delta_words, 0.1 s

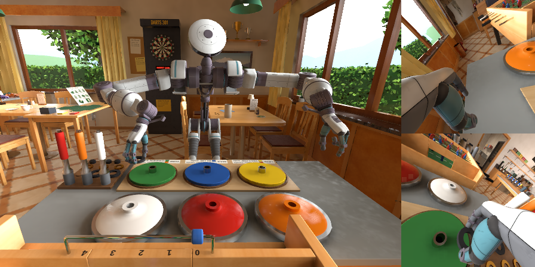R -307 398 883, 0 100 0, -39 0 -92, 60, tips 21 18 153, 30 97 155, 6 100 154. L 619 333 841, 0 100 1, -35 -1 94, 35, tips 21 -20 153, 21 -96 155, 8 -54 93. Base. Camera 505, 0 29 96, 100 -1 0

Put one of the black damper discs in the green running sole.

R right 6 down 7 near 1 ccw 4 close 15t501512499i499491499m500497499 L away 1 open 1t500500500i500500500m500500500 B500500500
